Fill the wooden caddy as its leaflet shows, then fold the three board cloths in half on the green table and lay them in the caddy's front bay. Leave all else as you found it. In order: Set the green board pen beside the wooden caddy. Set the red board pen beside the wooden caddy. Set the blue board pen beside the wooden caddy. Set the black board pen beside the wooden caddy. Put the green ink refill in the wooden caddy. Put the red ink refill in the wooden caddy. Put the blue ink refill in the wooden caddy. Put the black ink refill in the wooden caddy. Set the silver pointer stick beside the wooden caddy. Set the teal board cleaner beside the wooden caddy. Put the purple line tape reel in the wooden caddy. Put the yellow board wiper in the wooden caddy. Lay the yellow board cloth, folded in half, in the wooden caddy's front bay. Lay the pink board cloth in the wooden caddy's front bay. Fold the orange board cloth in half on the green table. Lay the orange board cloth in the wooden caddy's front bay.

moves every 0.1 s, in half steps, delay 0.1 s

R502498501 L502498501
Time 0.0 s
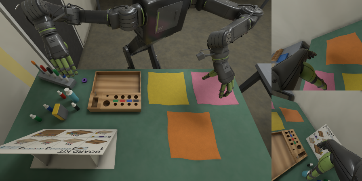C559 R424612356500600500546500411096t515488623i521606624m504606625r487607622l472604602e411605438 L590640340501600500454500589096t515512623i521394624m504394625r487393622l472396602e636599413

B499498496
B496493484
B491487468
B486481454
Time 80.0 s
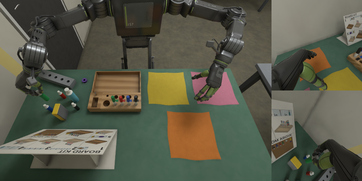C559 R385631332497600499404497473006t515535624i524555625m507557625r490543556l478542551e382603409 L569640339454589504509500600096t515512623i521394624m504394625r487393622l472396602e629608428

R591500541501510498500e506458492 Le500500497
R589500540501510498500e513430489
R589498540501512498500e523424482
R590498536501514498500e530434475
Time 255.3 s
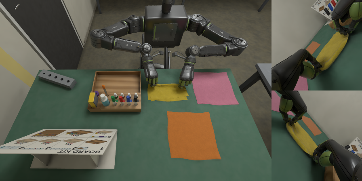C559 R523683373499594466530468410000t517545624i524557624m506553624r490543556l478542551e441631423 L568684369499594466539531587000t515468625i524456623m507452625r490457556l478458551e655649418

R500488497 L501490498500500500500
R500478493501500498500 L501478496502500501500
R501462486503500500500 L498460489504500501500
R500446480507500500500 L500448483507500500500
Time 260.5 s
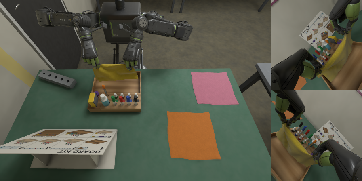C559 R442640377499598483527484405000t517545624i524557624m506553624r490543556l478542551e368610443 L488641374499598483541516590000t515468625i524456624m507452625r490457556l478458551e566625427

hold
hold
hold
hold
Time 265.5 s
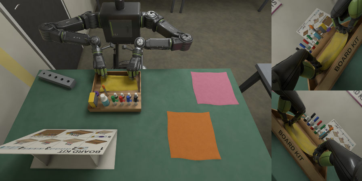C559 R443678388499592461530463412000t517545624i523557625m506553624r490543556l478542551e361630440 L489679384500592461539536585000t515467625i524454624m506452625r490457556l478458551e576648431

R502494497t498474501i500517501m501520502r500498508 L498494499t500515500i501474502m500476501r500502506l501502507
R501492498t498474502i501515501m501518502 L497494498t500519501i499476500m500478501r500501504l500501506
R501492498t500487500m500508500r500499505l500500502 L497494498t500511500i499487499m500489500
R501494498t500494500i500502500r500500502l500500502 L500492497t500503500i499495499r500500502
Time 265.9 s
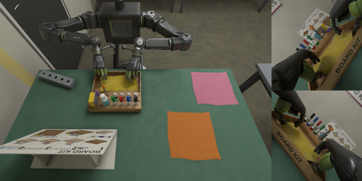C559 R444677387499592461530463412039t515521624i524575625m507575625r490540565l478540557e361630440 L488678383500592461539536585041t515481624i524425625m506425625r490459563l479461559e575647430

R503494500t500496500 L500492497i500499500l500500501
R502488501503500500500t500496500 L500488500r500500502
R500480497504498501500 L500480500504498501500r500500502
R499466492507498500500t500499500l501499501e500470510 L502464494509496501500
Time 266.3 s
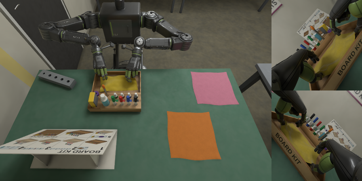C559 R444675386499593463530465412044t515517624i524575625m506576625r490540566l478540559e361628440 L488676382500593463538535586042t515482625i524424625m506425625r490459565l478461560e575646430

R498454486512498501500t500501500 L503452490513496502500
R499450482517496500500 L505450486516496502500
R499454477520498500500 L507452483520496500500
R499460474523502499500 L506458482524498500500
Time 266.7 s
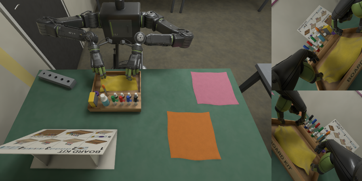C559 R444665382500597474532476408043t515518624i524575625m506576625r490540566l479539560e363621442 L489666379500597474535524591042t515482625i524424625m506425625r490459566l478461560e573639429

R499466474527502500500 L507462480526498502500
R498468472527502500500 L510464480527496500500
R498468472526504499500 L510466480526496499500
R496476478518504499500 L507472483517498500500
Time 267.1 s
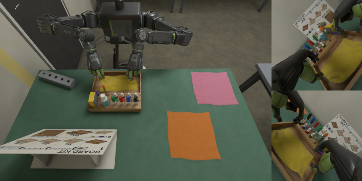C559 R443659377499600492531493405043t515518624i524575625m506576625r490540566l479539560e367618440 L491660376500600493533507594042t515482625i524424625m506425625r490459566l478461560e570635427

R499484487511500498500 L504482491512500501500
R501492496506500499500 L501490498
hold
R499498502
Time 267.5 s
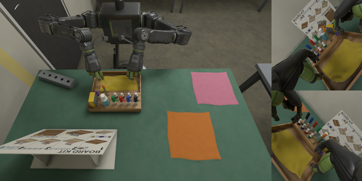C559 R443657375500600500530500404043t515518624i524575625m506576625r490540566l479539560e370616437 L492657374500600500532500595042t515482625i524424625m506425625r490459566l478461560e567632426

hold
hold
hold
L502500501
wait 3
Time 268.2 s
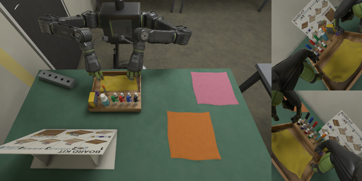C559 R443657375500600500530500404043t515518624i524575625m506576625r490540566l479539560e370616437 L492657374500600500532500595042t515482625i524424625m506425625r490459566l478461560e568632426

B500502500
B500507500
L502498501 B500513500
B500521500
B500528501
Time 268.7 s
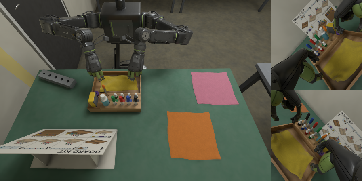C559 R446657374501600500529500404043t515518624i524575625m506576625r490540566l479539560e376616437 L495657374500600500532500595042t515482625i524424625m506425625r490459566l478461560e573632426

B500535501
B500541501
B499546501
B499551501
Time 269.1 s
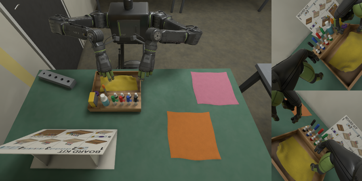C559 R463657374500600500530500405043t515518624i524575625m506576625r490540566l479539560e393616436 L512657373500600500532500595042t515482625i524424625m506425625r490459566l478461560e591633426

B500556502
B500560502
B500563502
B499566501
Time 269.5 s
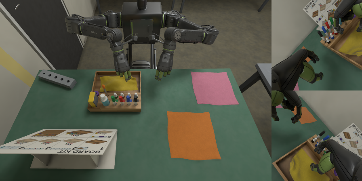C559 R486657373500600500530500405043t515518624i524575625m506576625r490540566l479539560e413616436 L535657373500600500532500595042t515482625i524424625m506425625r490459566l478461560e610632426

B499568501
B499569502
B500570502
B500570502
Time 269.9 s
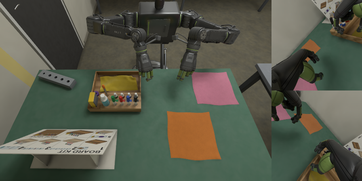C559 R516657373500600500531500405043t515518624i524575625m506576625r490540566l479539560e443616435 L565657373500600500531500595042t515482625i524424625m506425625r490459566l478461560e640632426

B500569501
B499567501
B499564501
B500561502
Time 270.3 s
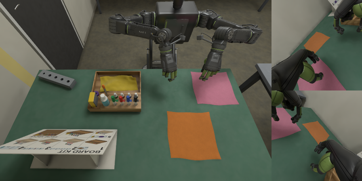C559 R551657372500600500531500405043t515518624i524575625m506576625r490540566l479539560e481616434 L600657372499600500531500595042t515482625i524424625m506425625r490459566l478461560e678632426

B500558502
B500553501
L499498502 B500548501
B500543501
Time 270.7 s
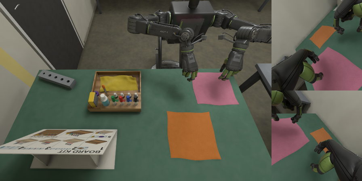C559 R574657372500600500531500405043t515518624i524575625m506576625r490540566l479539560e500616433 L623657372499600500530500595042t515482625i524424625m506425625r490459566l478461560e697632426

B499537501
B499530501
B500524501
B500517500
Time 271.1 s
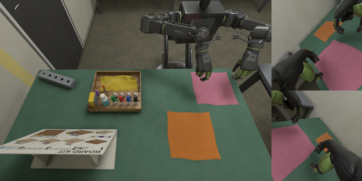C559 R592657372500600500532500405043t515518624i524575625m506576625r490540566l479539560e517616433 L641657372499600500530500595042t515482625i524424625m506425625r490459566l478461560e714632426

B500510500
hold
hold
R499506502 L497506500
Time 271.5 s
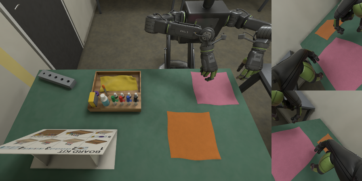C559 R597657371500600500532500405043t515518624i524575625m506576625r490540566l479539560e522617433 L646657372499600500530500595042t515482625i524424625m506425625r490459566l478461560e720632426

R503518500 L501518498
R508536499500502500500 L501538496500502500500
R508552499 L500554493
R508568499500502500500 L500568493500502500500
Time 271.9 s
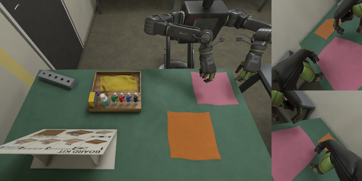C559 R597663371500600500531500405043t515518624i524575625m506576625r490540566l479539560e522620431 L645663371500600500531500595042t515482625i524424625m506425625r490459566l478461560e720637426

R507574498500504500500 L499574494498502499500
R504570501e504524488 L498570496
R503558502e500520493 L500560497
R503540502e502516494 L500542500
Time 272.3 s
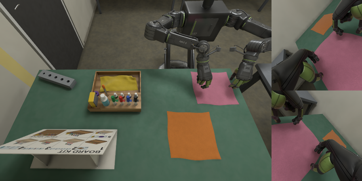C559 R598678370500600500529500404043t515518624i524575625m506576625r490540566l479539560e522625428 L645679369500600500532500595042t515482625i524424625m506425625r490459566l478461560e721644426

R502526501 L500526503
R499516502 L500514503
R499512502 L499512502
R499508502 L499510502
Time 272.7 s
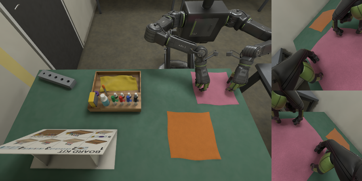C559 R599684370500600500529500404043t515518624i524575625m506576625r490540566l479539560e523627428 L645685369500600500532500595042t515482625i524424625m506425625r490459566l478461560e722646426

R499506502 L499508502
hold
hold
R500506503 L502504501
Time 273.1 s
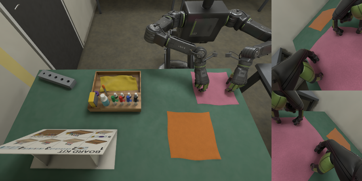C559 R599686370500600500529500404043t515518624i524575625m506576625r490540566l479539560e522628428 L645686369500600500532500595042t515482625i524424625m506424625r490459566l478461560e722647426

R500508503 L502506501
L502508501
hold
hold
R500506500t500505500i500495500m500496500 L500506500t500495500i500505500m500505500
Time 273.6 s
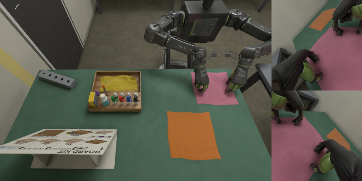C559 R599686370500600500529499404043t515518624i523576625m506576625r490540566l479539560e522628428 L645686369500600500532500595042t515482624i524424625m506424625r490459566l478461560e722647426

R501506498 L498504499
R501504498m500496500 L500504497i500505500m500505500
Rt500505500i500495500m500496501 L500504497t500499500i500505500m500506500
R501506498t500505500i500495500m500496501 L500504497i500505500m500505500
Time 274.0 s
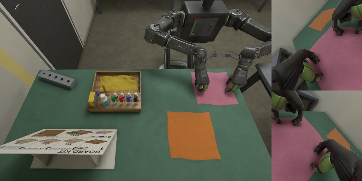C559 R599686370500600500529500404037t515520624i523573626m506571625r490540566l479539560e523628427 L645686369500600500532500595038t515482625i524430625m506429625r490459566l478461560e721647426

Rt500505500i500494500m500495500 L500504497i500505500m500506500
R500506500t500506500i500494500m500495500 L500504497i500505500m500506500
R500506500t500501500i500493500m500494500 L500504497i500505500m500506500
R500506500i500492499m500495500 L500504497i500506500m500506500
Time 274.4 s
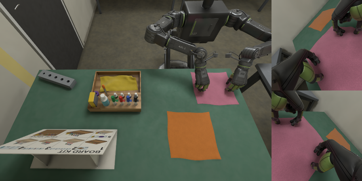C559 R599685369500600500529499404029t515523625i524569626m506565626r490540566l479539560e523629427 L644686368500600500532500595033t515485625i524437626m506436626r490459566l478461560e721647426

R500506500i500497499m500494500 L500504497i500506500m500506499
R502506501m500494500 Li500506500m500507499
R502506501m500495500 L500504500i500506499m500506499
Rm500494500 Li500507499m500505500
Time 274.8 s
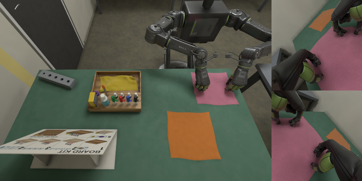C559 R599685368500600500529500404028t514520625i524567625m506559626r490540566l479539560e524629427 L644686368500600500532500595027t515485625i524443626m507443625r490459566l478461560e721647426

Rm500494499 Li499507499m500505500
Rt501510498i500497499m500496498 L500504500500500500500m500505500
Rt502521495i499491498m499492496r500500498l500501498 Li500504500m500505500
Rt503530491i498487496m499489494r500500497l501500497 L502504501i500504500m500506500
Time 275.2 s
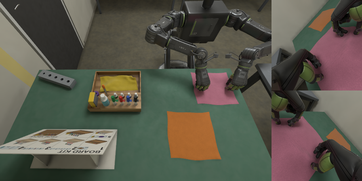C559 R599686369500600500529500404023t514522624i524565625m506554625r490540566l479539559e524629427 L644686368500600500532500595021t515485625i523449625m507448626r490459566l478461560e720647425

Rt504529491i498488497m499490495l501500497 Lt500492499m500504499
Ri499490497m499492496r500500497l501500497 Lt501482497i498505498m499506497r500500499l501500499
Rt502516494m499491496r500500497 Lt502472493i497508496m498511494r500500497l501500497
Rt501516493i499491497m500490495l500500498 Lt503469490i496510495m498514492
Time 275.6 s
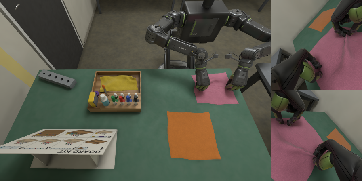C559 R599686368500600500529500404000t517540621i523557623m505550623r490540562l479539556e524629426 L644687367500600500532500595004t515473624i522456623m506452625r490459565l479461559e720647426

Rt501517493m501489495r500500497l500500498 Lt503475491i498507496m499511494r500500497l501500497
Ri498490497m501488495l500501498 Lt503478492r500500497l501499497
Rt500518493i498489497r500501497l500501498 Lt500500502i501494502m501494504r500500503l500500503
Rm499488494l500501498 Lt500498502
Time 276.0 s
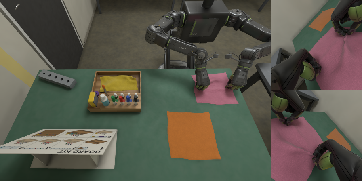C559 R599686368500600500529500404000t518540621i523557624m503549624r490540559l479540553e524629427 L644687368500600500532500595000t515465622i521458622m505460621r490460561l479461555e721647426

Rt501519492i499489496r500501498 Lt500496501
Rt501520492i499488496m501488494r500501499l500501499 Lt500495501
R500498500500500500500t499521491i498487495m497487493 L500498500t500494500
Rt499522491r500501499 Lt500493500
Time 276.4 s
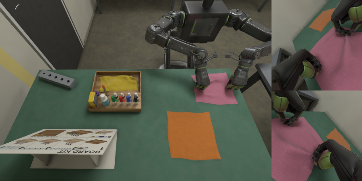C559 R599686368500600500529500404000t519539622i523555625m508549625r490541557l478541551e524629427 L644686368500600500532500595000t515464625i524453624m506454625r490460566l479461559e721647426

Rt499523490i498487495m497486492r499501499 Lt500492499
Rr499501499 Lt500491497i499500500m500502499
Lt502480492i498505498m499508496r500500498l500499498
R499500502m498486492 Lt503472487i496511496m498512493r500500497l501500497
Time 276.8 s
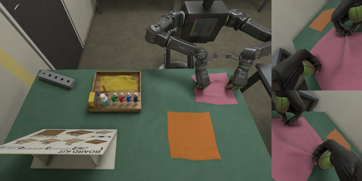C559 R599686368500600500529500404000t519539623i524555625m506548625r490542556l478541551e524629427 L644686367500600500532500595000t516460625i524451625m506453625r490459565l479461559e721647426

Rr500501500 Lt503471486i496513494m498513492l501500497
Lr500500497l501500497
R500500503m498486492 Lr500500497
L500498503i498513494l500500498
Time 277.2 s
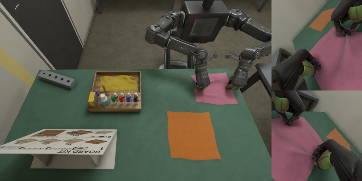C559 R599686368500600500529500404000t519539623i524554625m507548625r490543556l478541551e524629427 L644687367500600500532500595000t515458624i521452625m506456624r490460562l479461556e721647426

Lr500500497l500500498
Ll500500498
Rt500524489 Lt503472487r499499497l500499498
hold
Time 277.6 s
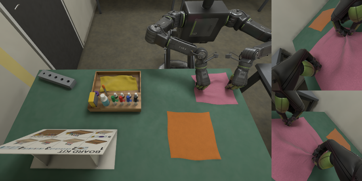C559 R599686368500600500529500404000t519538623i524554625m506547625r490543556l478541551e524629427 L644687367500600500532500595000t515458624i523454624m506456624r490459558l479460553e721647426

Ll500499499
Lr500499499l500499499
Lt503472486l500499499
Lr500499499l500499499
Lr500499499
Lr500499499
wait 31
L499492502t503474488i496510496m499509494
L499486502t501490495i500497500m500495499r500501502l500501501
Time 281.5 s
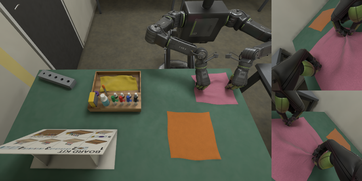C559 R599686368500600500529500404000t519538623i524554625m506547625r490543556l478541551e524629427 L644686368500600500532500595000t515458624i523454624m506456624r490457556l478458551e721647426

L500486503t500518501i503478502m501476502r500502506l501502506
L502488504t500531501i502468500m501462501r500502509l501502505
L503490502t499532502i501472501l501501507
L502492504t500520500i499482499m500482500r500500504
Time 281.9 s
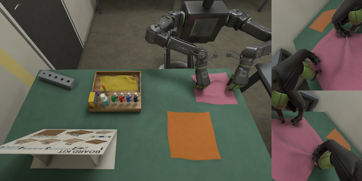C559 R599686368500600500529500404000t519538623i524554625m506547625r490543556l478541551e524629427 L644684368500600500532500595036t515478625i525427626m507426626r490460563l479461556e721646426

L504494505t500508499i499493499r500500502l500500502
L504496505l500500501
L502496504
L501498506
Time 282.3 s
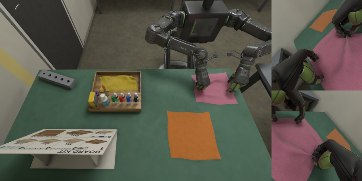C559 R599686368500600500529500404000t519538623i524554625m506547625r490543556l478541551e524629427 L645683368500600500532500595059t515490624i524416625m507416626r490460566l479461559e721646426

L502498507
L504500505
L502502504
L502504504
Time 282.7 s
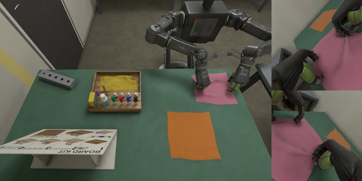C559 R599686368500600500529500404000t519538623i524554625m506547625r490543556l478541551e524629427 L646684369500600500532500595059t515490624i524416625m507416626r490460566l479461560e722646427

L504504505
L504504505
L500506503
L500506500
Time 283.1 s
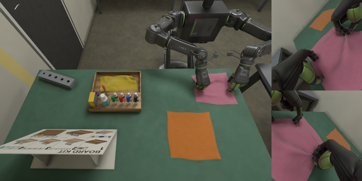C559 R599686368500600500529500404000t519538623i524554625m506547625r490543556l478541551e524629427 L646685370500600500532500595059t515490624i524416625m507416626r490460566l479461560e723647427

L500506500
L500506503
L500506503
L499506502
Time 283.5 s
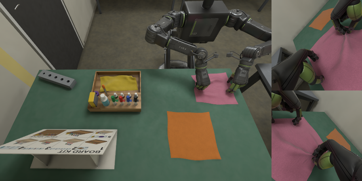C559 R599686368500600500529500404000t519538623i524554625m506547625r490543556l478541551e524629427 L646686370500600500532500595059t515490624i524416625m507416625r490460566l479461560e723647427

hold
hold
Lt500493500i500506500m500506500
L499508502t500487500i500512500m500512500
Li500512500
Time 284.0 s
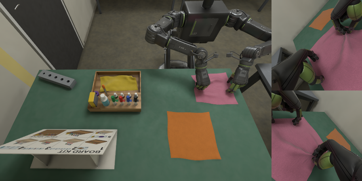C559 R599686368500600500529500404000t519538623i524554625m506547625r490543556l478541551e524629427 L646686370500600499532501595057t515490624i524419625m506417625r490460566l479461560e723647427

L500508500t500498500i500504500m500501500
Lt501486498i499503499m500504498r500500499l500500499
L500508497t502475496i499508498m499509497r500500497l500500497
Lt503467492i499512497m499513496l501500497
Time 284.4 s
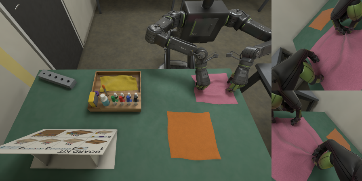C559 R599686368500600500529500404000t519538623i524554625m506547625r490543556l478541551e524629427 L646687370500600500532500595041t514484624i523430625m506427624r490460565l478461558e723647427

Lt503469493i499511498m500511498r500500497
L498504499t502480494i499510498m500509498r500500497l501499498
Li499509498m500507499l501500498
Lt500499501i500508499m500505500r500500497l500500498
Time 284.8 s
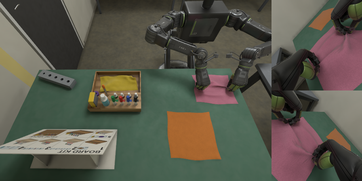C559 R599686368500600500529500404000t519538623i524554625m506547625r490543556l478541551e524629427 L646687369500600499532501595000t517453617i522440623m506440621r490460561l479460555e722648427

Lt499505503i500504500m500501501r500500497l500500498
Lt499508504i500503501m500499502l500500498
Lt499508504m500499502r500499497l500499498
Lt499506503
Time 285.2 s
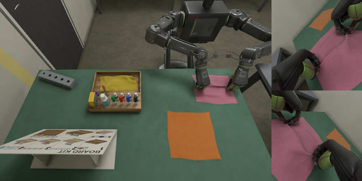C559 R599686368500600500529500404000t519538623i524554625m506547625r490543556l478541551e524629427 L646687369500600499532501595003t516458620i523441624m506440623r491460558l479460553e722648427

Lt499504502i501501500m500500501r499499499l500499499
L500504503t499503501r499499500l500499500
L500498503t500506501i501497501m500496501r500500501l500500501
L500492503t499513501i500489501m500489501r500499504l501501505
L499490502t500517502i500484501m500486501r500501505l500501504
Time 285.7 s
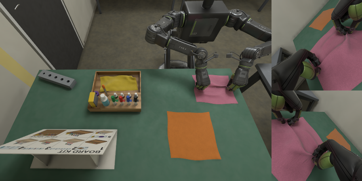C559 R599686368500600500529500404000t519538623i524554625m506547625r490543556l478541551e524629427 L646687369500600499532501595009t515464623i524441625m506439624r490459557l478459552e722647427

L498490499i500487500
Lm500494500r500500502l500500502
Lt500503500r500500502
L500500500r500500502l500500502
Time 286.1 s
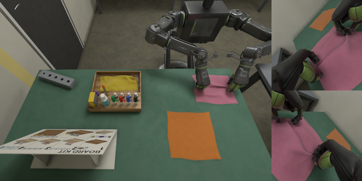C559 R599686368500600500529500404000t519538623i524554625m506547625r490543556l478541551e524629427 L646685368500600500532500595041t515481625i524425625m506425625r490459562l478460557e722647427

L500502500r500500502
L499506502r500500502
L499506502
L500504503l501501501
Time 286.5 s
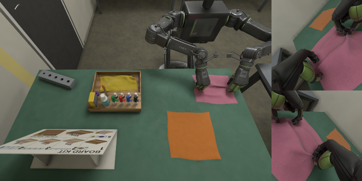C559 R599686368500600500529500404000t519538623i524554625m506547625r490543556l478541551e524629427 L646686368500600500532500595042t515482625i524425625m506424625r490459565l478460558e722647427

L500504503
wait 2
Lt500495500i500504500m500504500
hold
Li500504500m500504500
Lt500494500i500504500m500504500
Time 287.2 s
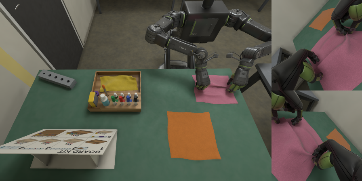C559 R599686368500600500529500404000t519538623i524554625m506547625r490543556l478541551e524629427 L646686368500600500532500595038t515481625i524428625m506427625r490459566l479461559e722647427

Li500504500m500504500
Lt500499499i500504500m500504500
L500506500t500499499i500504500m500504500
Li500504500m500504500
